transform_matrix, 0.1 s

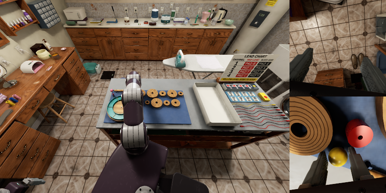R 321 -689 38, 17 -10 -98, 50 86 0, 42. L 419 173 220, 0 0 -100, 0 100 0, 94. Base. Head -69 52. Camera -31 -73 849, 22 -57 -79, -93 -36 0
right matrix: -0.846 0.504 0.174 0.321 0.493 0.864 -0.102 -0.689 -0.202 0.000 -0.979 0.038; gripper: 0.042
left matrix: -1.000 0.000 -0.002 0.419 0.000 1.000 0.001 0.173 0.002 0.001 -1.000 0.220; gripper: 0.094
base: 0.000 0.000 0.000
head: -1.207 0.908

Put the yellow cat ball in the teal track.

right matrix: -0.846 0.504 0.176 0.322 0.493 0.864 -0.105 -0.689 -0.205 -0.002 -0.979 0.034
left matrix: -1.000 0.000 -0.001 0.419 0.000 1.000 0.000 0.173 0.001 0.000 -1.000 0.220
head: -1.205 0.908
